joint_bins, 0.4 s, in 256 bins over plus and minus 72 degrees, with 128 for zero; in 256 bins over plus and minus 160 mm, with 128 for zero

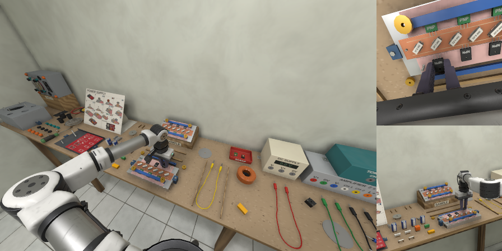R joints -55 94 97 112 89 82 160, 704 -6 59, 1 0 -100, 59 81 0, 19. Torso joints 609. Base. Camera 255 -22 636, 78 -21 -59, -25 -97 0

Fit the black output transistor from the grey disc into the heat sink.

128 127 129 128 129 127 128 0 128 128 128 128
